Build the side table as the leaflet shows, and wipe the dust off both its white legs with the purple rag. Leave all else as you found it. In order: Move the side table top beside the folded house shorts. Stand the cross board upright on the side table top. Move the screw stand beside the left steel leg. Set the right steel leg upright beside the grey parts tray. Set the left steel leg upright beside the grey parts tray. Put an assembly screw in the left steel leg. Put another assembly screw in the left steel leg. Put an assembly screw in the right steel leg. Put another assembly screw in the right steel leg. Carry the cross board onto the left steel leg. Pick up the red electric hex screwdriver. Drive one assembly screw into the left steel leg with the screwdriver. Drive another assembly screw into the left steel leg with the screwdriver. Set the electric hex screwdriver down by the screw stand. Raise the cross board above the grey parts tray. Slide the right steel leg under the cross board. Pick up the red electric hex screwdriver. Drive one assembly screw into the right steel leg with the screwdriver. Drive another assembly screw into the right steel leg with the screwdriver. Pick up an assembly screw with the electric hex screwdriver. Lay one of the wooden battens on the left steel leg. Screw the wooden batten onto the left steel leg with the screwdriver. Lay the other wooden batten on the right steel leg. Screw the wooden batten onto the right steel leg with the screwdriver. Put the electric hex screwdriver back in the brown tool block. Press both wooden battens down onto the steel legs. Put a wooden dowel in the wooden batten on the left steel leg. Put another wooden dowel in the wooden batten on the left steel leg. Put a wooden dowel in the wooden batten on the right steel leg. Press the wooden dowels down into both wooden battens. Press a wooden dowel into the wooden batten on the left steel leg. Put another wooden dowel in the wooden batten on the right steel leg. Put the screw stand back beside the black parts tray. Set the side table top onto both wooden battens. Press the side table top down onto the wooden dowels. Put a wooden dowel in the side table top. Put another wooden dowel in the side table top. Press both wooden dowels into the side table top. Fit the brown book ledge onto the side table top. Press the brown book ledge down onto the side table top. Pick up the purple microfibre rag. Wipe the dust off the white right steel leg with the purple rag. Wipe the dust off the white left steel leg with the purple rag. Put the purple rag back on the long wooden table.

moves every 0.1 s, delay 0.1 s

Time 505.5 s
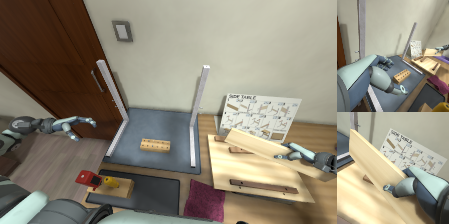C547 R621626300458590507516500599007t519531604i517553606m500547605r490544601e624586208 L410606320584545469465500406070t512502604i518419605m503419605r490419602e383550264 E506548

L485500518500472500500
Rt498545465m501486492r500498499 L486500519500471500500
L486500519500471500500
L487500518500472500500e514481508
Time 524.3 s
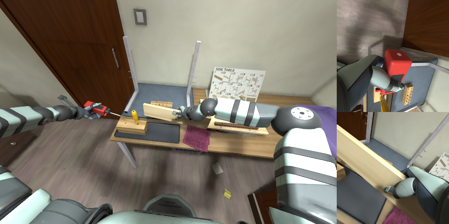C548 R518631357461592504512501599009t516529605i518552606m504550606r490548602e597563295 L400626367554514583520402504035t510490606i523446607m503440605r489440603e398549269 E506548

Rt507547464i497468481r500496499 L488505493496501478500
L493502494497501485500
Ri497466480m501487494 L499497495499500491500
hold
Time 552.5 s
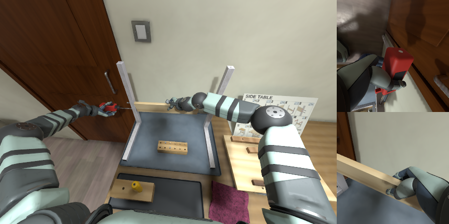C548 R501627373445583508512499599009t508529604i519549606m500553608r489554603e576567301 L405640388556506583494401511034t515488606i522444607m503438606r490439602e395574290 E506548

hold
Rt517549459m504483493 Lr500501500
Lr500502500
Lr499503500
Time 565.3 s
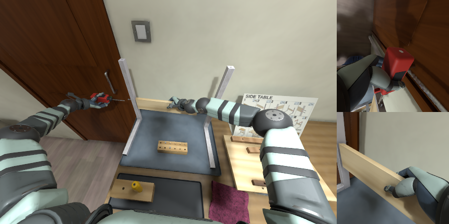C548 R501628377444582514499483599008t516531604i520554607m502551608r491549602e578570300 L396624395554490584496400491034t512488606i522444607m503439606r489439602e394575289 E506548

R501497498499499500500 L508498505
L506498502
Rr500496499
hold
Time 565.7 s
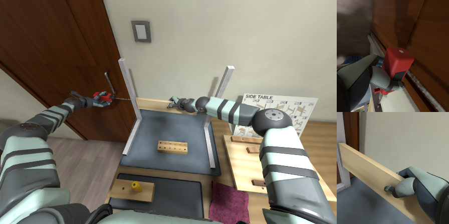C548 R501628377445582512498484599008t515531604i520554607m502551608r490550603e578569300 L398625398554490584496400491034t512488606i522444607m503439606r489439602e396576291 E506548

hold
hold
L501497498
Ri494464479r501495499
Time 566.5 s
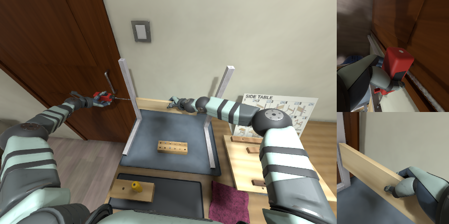C548 R501628377445582512498484599008t515531604i520554607m502551608r491549603e578569300 L398625398554490584496400491034t512488606i522444607m503439606r489439602e396576291 E506548

hold
L504496497
L507496496
L507497496500500501500
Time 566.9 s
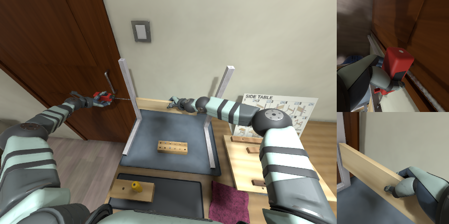C548 R501628377445582512498484599008t515531604i520554607m502551608r491549603e578569300 L399625398554490584496400491034t512488606i522444607m503439606r489439602e396576291 E506548

L506498497
L505498498
L506498498
L505497498
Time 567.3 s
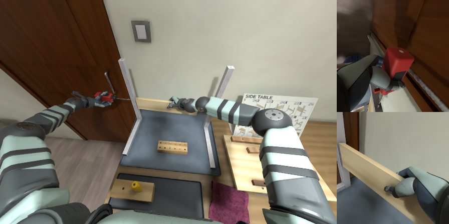C548 R501628377445582512498484599008t515531604i520554607m502551608r491549603e578569300 L401625398554491584496400491034t512488606i522444607m503439606r489439602e395574291 E506548

L504497498
L504497497
L504497497
Rt500545465r500494498 L505497497
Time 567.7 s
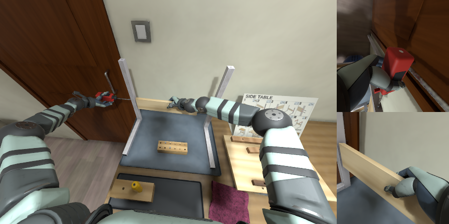C548 R501628377445582512498484599008t515531604i520554607m502551608r491549603e578569300 L402625398554491584496400491034t512488606i522444607m503439606r489439602e395574291 E506548

R499497498500499501500 L506498497
R498497498 L506497497
R497497498 L506497497500500500500
L507497497
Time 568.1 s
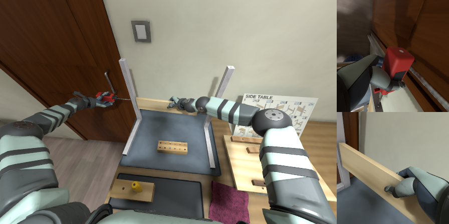C548 R501628377445582512499484599009t515531604i519553607m502551608r490549603e578569300 L403625397554491584497400491034t512488606i522444607m503439606r489439602e395573290 E506548

L507496498
hold
Rr501493497
R496497497 L507497498
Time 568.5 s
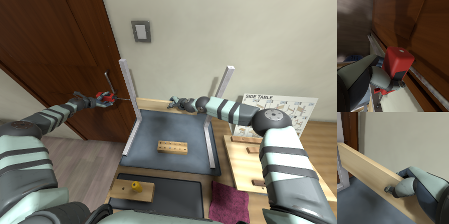C548 R502628377445582512499484599009t514530604i519553607m502551608r490549604e578569300 L403625397553491584497400491034t513488606i522444607m503439606r489439602e395572290 E506548

hold
hold
L507497498
hold
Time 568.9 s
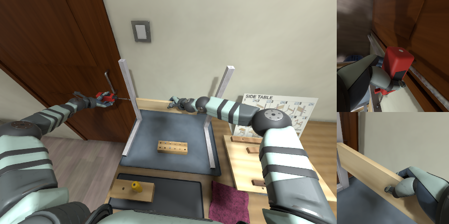C548 R502628377445582512499484599009t514530604i519553607m502551608r490549603e578569300 L403625397553491584497400491034t513488606i522444607m503439606r489439602e395572290 E506548

L508497498
hold
hold
hold
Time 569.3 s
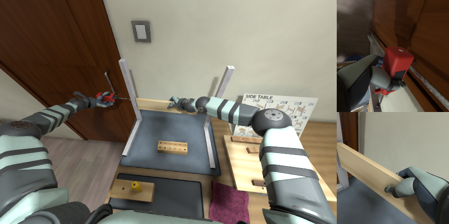C548 R502628377445582512499484599009t513530604i519553607m502551608r490549603e578569300 L403625397553491584497400491034t514488606i522444607m503439606r489439602e395572290 E506548

L503497498
L502497497
L502497497
hold
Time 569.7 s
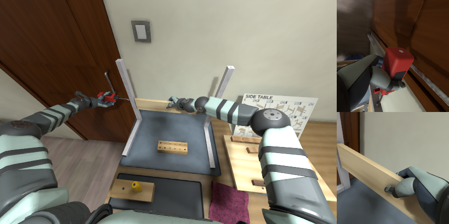C548 R500628377444582512498484599009t514530604i519553607m503551608r490549603e577570300 L405624397554490584496400491034t512488606i522444607m503439606r489439602e395571290 E506548

hold
L502497498
hold
hold
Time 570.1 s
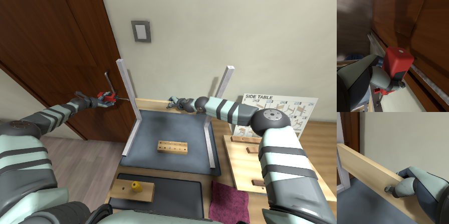C548 R500628377444582512498484599009t514530604i519553607m503551608r490549603e577570300 L405624397554490584496400491034t512488606i522444607m503439606r489439602e395571290 E506548

L502498497
hold
L502497498
L502497498
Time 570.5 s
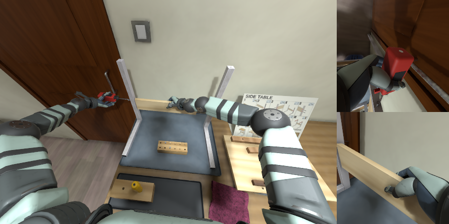C548 R500628377444582512498484599009t514530604i519553607m503551608r490549603e577570300 L406625397554490584496400491034t512488606i522444607m503439606r489439602e395571290 E506548

hold
L502497497
hold
L502498498
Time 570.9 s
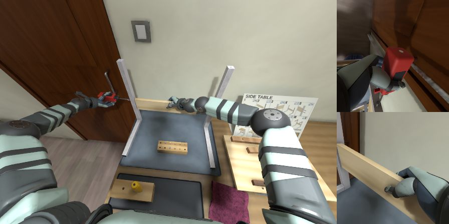C548 R500628377444582512498484599009t514530604i519553607m503551608r490549603e577570300 L406624397554490584496400491034t512488606i522444607m503439606r489439602e395571290 E506548

L502498498
hold
L502497497
hold
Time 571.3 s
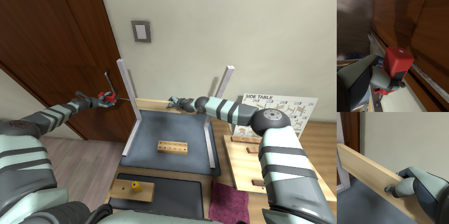C548 R500628377444582512498484599009t514530604i519553607m503551608r490549603e577570300 L406624397554490584496400491034t512488606i522444607m503439606r489439602e395571290 E506548

hold
L503498498
hold
hold
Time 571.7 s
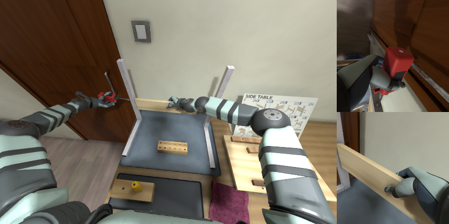C548 R500628377444582512498484599009t514530604i519553607m503551608r490549603e578570300 L406624397554490584496400491034t512488606i522444607m503439606r489439602e395571290 E506548

L503497497
hold
hold
hold
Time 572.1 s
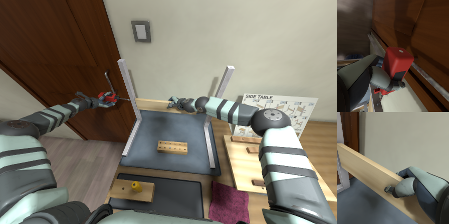C548 R501628377444582512498484599009t514530604i519553607m503551608r490549603e578570300 L407624397554490584496400491034t512488606i522444607m503439606r489439602e394571289 E506548

hold
hold
L505497498
L507497497
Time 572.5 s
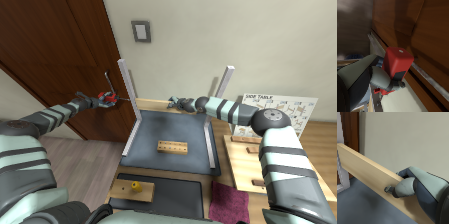C548 R501628377444582512498484599009t514530604i519553607m503551608r490549603e578570300 L407624397554491584496400491034t512488606i522444607m503439606r489439602e394570289 E506548

L507497497e505498506
Le505499505
L506496498
hold
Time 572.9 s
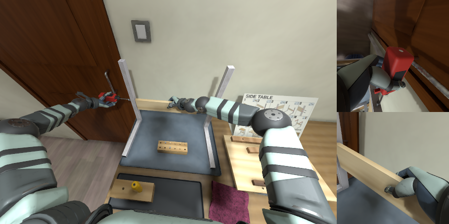C548 R501628377445582512499484599009t513530604i519552607m503551608r490549603e578569300 L407624396554491584497400491034t513488606i522444607m503439606r489439602e395569290 E506548

hold
L505498498
hold
L505497499
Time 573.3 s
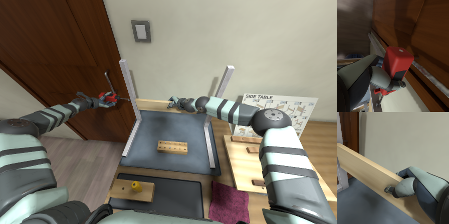C548 R501628377445582512499484599009t513530604i519552607m503551608r490549603e578569300 L408624396554491584496400491034t513488606i522444607m503440606r489440602e395569290 E506548

hold
L506497498
hold
L506497498
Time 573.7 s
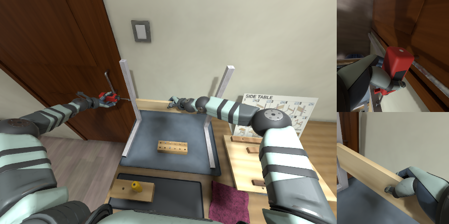C548 R501628377445582512499484599009t513530604i519552607m503551608r490549603e578569300 L408624396554491584496400491034t513488606i522444607m503440606r489440602e395569290 E506548

hold
hold
L506497498
L507497498
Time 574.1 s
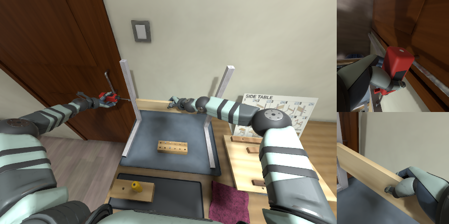C548 R501628377445582512499484599009t513530604i519552607m503551608r490549603e578569300 L408624396554491584496400491034t513488606i522444607m503440606r489439602e395569290 E506548

hold
hold
hold
Rt502546465i495466481
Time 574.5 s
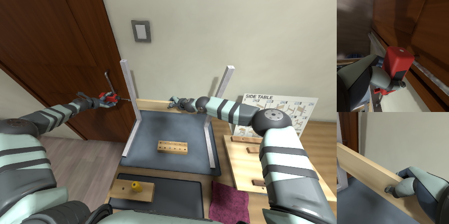C548 R502628377445582512499484599009t513530604i519552607m503551608r490549603e578569300 L408624396554491584496400491034t513488606i522444607m503440606r489439602e395569290 E506548

hold
hold
L507496499
L508496498
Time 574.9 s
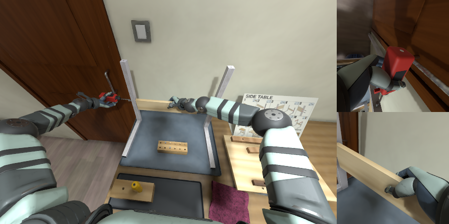C548 R501628377445582512499484599009t512530604i519552607m503551608r490549603e578569300 L408625396554491584497400491034t513488606i522444607m503440606r489439602e395569290 E506548

hold
hold
L507496499
hold
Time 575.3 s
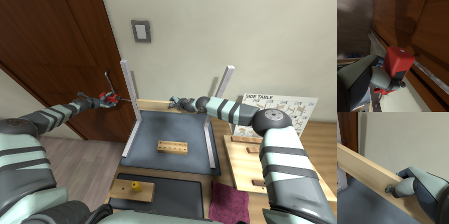C548 R502628377445582512499485599009t512530604i519552607m503551608r490550603e578569300 L409624396554491584497400491034t513488606i522444607m503440606r489439602e395569290 E506548

L508496499
hold
hold
hold
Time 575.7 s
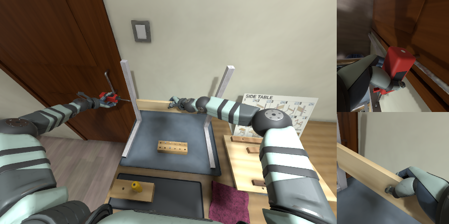C548 R502628377445582512499485599009t512530604i519552607m503551608r490550603e578569300 L409625396554491584497400491033t512488606i522445607m503439606r489439602e395569290 E506548

hold
hold
hold
L508496499
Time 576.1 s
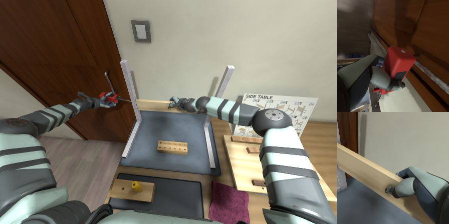C548 R502628377445582512499485599009t511530604i519552607m503551608r490550603e578569300 L409625396554491584497400491033t512488606i522445607m503439606r489438602e395569290 E506548

hold
L509496498
hold
hold
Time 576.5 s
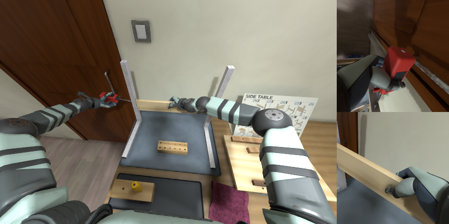C548 R502628377445583512499485599009t511530604i519552607m503551608r490550604e578569300 L409625396554491584497400491033t512488606i522445607m503439606r489438602e395568290 E506548

hold
L508496499
hold
hold
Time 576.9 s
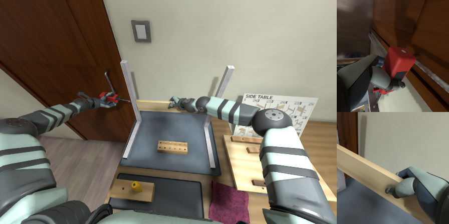C548 R502628377445582512499485599009t510529604i519551607m503551608r490550604e578569300 L410624396554491584497400491033t512488606i522445607m503440606r489439602e395568290 E506548

L508497498
Lr500502500
Lr500503500
Lr500505500
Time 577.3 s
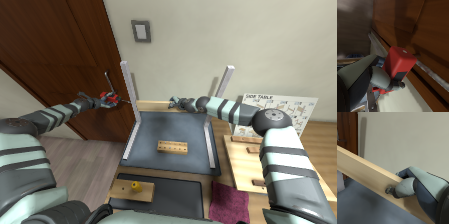C548 R502628377445582512499485599009t510529604i519551607m503551608r490551604e578569300 L410625396554491584497400491033t511488606i522445607m503440606r489438602e395568290 E506548

Lr501507500
Ri495468482r501490496 Lt500484498r501509500
L502497499r501510499
hold
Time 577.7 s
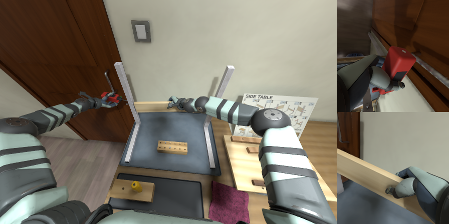C548 R500628377444582512498484599009t509530604i519551607m503551608r491552604e577570300 L411624396554491583496400491033t511488606i522445607m503440606r489439603e395568290 E506548

R502498498500500500500t506546466i495469483 L502497498
hold
hold
L502497498
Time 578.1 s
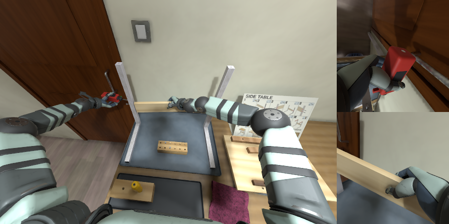C548 R500628377444582512498484599009t510530604i519551607m503551608r491552604e577569300 L412624396554491584496400491033t511489605i522445607m503441606r489439603e395568290 E506548

hold
hold
hold
R502497498t507546466m501483492 L500498498
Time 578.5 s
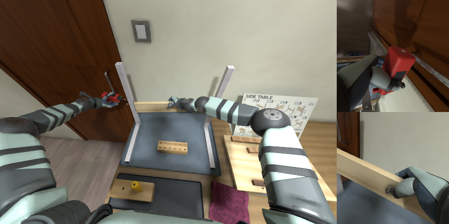C548 R500628377444582512498484599009t510530604i519551607m503551608r491552604e577569300 L412624396554490584496400491033t511489605i522445607m503441606r489439603e395568290 E506548

R503497498 L499498498
R504498498 L496498498
R504498497m503486493 L492498499
L488501500
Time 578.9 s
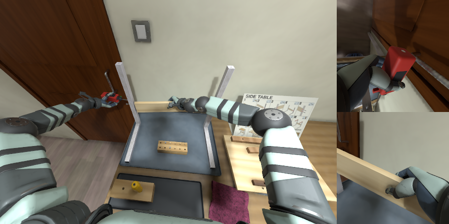C548 R501628377444582512498484599009t510530604i519551607m501551608r490552604e578569300 L410624396554490584496400491033t511489605i522445607m503441606r489439603e395569290 E506548

L488505499
Ri495469482m502484492 L492511497
L496514497
L499512496
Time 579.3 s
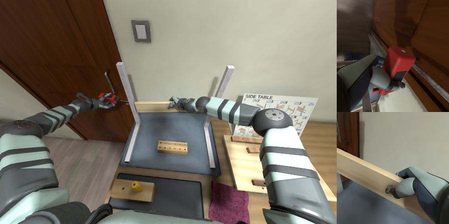C548 R501628377444582512498484599009t510530604i519551607m503552608r491552604e578569300 L406629396554491584496400491033t511489605i522445607m503441606r489439603e396574291 E506548

Rt507546465i495469483m501482491 L501506497
hold
Rm499480489
Rt507547465i495470483m496477487
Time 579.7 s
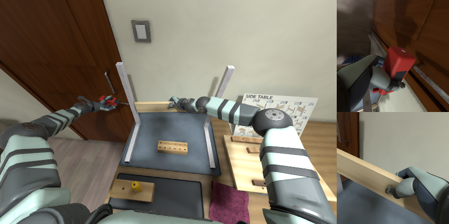C548 R501628377444582512498484599009t510529604i520551607m509551608r491552604e578569300 L405632396554490584496400491033t511489605i522445607m503441606r489439603e396576291 E506548

Rt508547465m498479488
Rm501484492
Ri495469482m502486493
Rm503487494
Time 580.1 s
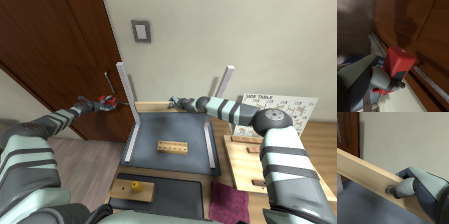C548 R501628377444582512498484599009t510529604i519551607m500551607r490551604e578569300 L405632396554490584496400491033t511489605i522445607m503441606r489439603e396576291 E506548

hold
hold
R501498498500501500500i495469483m502485493
R501498497499501500500
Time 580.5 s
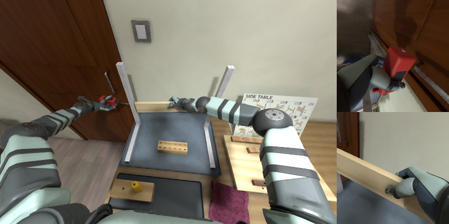C548 R501628377444582512498485599009t510529604i519551607m501551607r491551604e578569300 L405632396554490584496400491033t511489605i522445607m503441606r489439603e396576291 E506548

R501497496498501500500
R502497495497502500500m503486494r501489495
R501498494496503500500
R501498494496504500500
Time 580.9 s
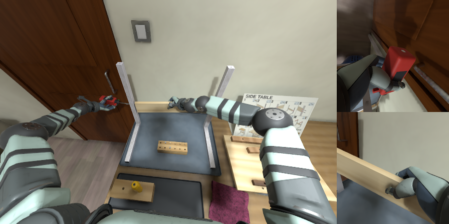C548 R501628376445583510501489599009t510529604i519551607m501551608r490551604e578568300 L405632396554490584496400491033t511489605i522445607m503441606r489439603e396576291 E506548

R502498495496503500500t509547465r500490496
R503499495496503501500
R505502495497502503500
R508506496499501504500
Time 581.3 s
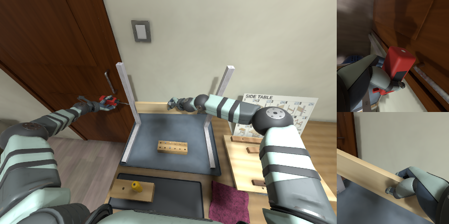C548 R502628374444583508506495600009t510530604i519551607m501552608r490552604e578568300 L405632396554490584496400491033t511489605i522445607m503441606r489439603e396576291 E506548

R510509497500500505500
R511509498500500506500e511517498
R511510498501500506500
R511510498501501506500
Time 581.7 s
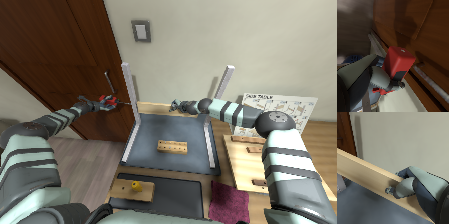C548 R504632373439579507506496600009t510530604i519551607m501552608r490552604e582573299 L405632396554490584496400491033t511489605i522445607m503441606r489439603e396576292 E506548

R510511498500501506500
R509510498500500506500
R509511498501500505500
R509511498501500505500
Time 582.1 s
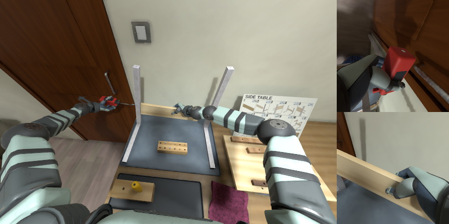C548 R509639373431572508507496600009t510530604i519551607m501552608r490552604e587581297 L405633396554490584496400491033t511489605i522445607m503441606r489439603e396577292 E506548

R508511498501500506500
R509511498500501506500m503485493r501488495
R508510497500501506500
R506508498501500505500
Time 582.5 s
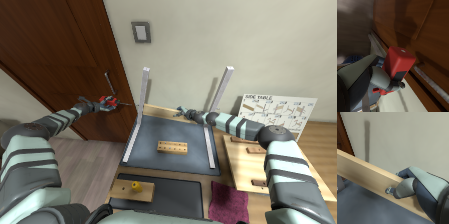C548 R512644373425566508508497600009t510530604i519551607m502552608r490552604e590586295 L405633396554490584496400491033t511489605i522445607m503441606r489439603e396577292 E506548

R504505498501500503500m501483492
R503502498
R502499499500500501500
Rt511547464i495469482m504487494
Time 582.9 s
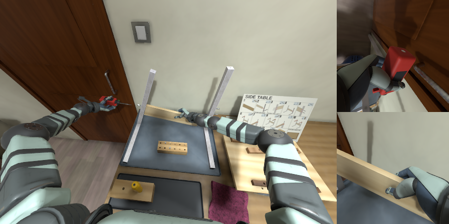C548 R513647373423563509508496600009t509529604i519551607m499551608r489552604e590589294 L405633396554490584496400491033t511489605i522445607m503441606r489439603e396577292 E506548

hold
R500498498
Rm503485493
hold
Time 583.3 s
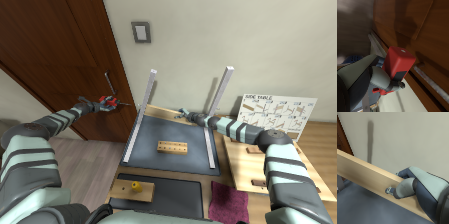C548 R513647373423563508508496600009t510530604i520551607m502552608r490552604e590589294 L405633396554490584496400491033t511489605i522445607m503441606r489439603e396577292 E506548

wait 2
R501499498t504528487i497483494m501492497r501494498 L501497496
Rt499500500i500499500m500499500r500499500 L501495493
Rt500499500i501500500m500501500r500501500 L500492486
Ri501500500 L499490480
